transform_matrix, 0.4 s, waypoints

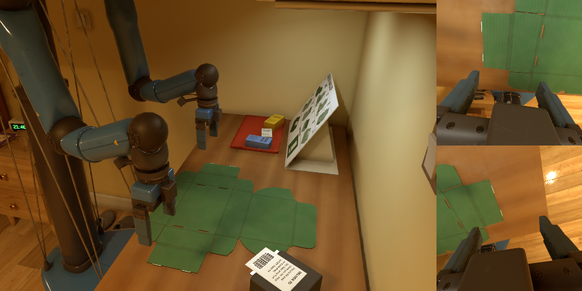R 522 -345 173, 0 0 -100, 0 -100 0, 94. L 443 128 143, 0 0 -100, 0 -100 0, 94. Base. Camera 858 -846 679, -32 82 -47, 93 36 0
right matrix: 1.000 0.000 0.000 0.522 0.000 -1.000 -0.001 -0.345 0.000 0.001 -1.000 0.173; gripper: 0.094
left matrix: 1.000 0.002 0.001 0.443 0.002 -1.000 -0.003 0.128 0.001 0.003 -1.000 0.143; gripper: 0.094
base: 0.000 0.000 0.000

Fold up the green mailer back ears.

right matrix: 1.000 0.000 0.000 0.522 0.000 -1.000 0.000 -0.346 0.000 0.000 -1.000 0.173
left matrix: 1.000 0.002 0.001 0.443 0.002 -1.000 -0.002 0.127 0.001 0.002 -1.000 0.143
base: 0.022 0.035 -0.075
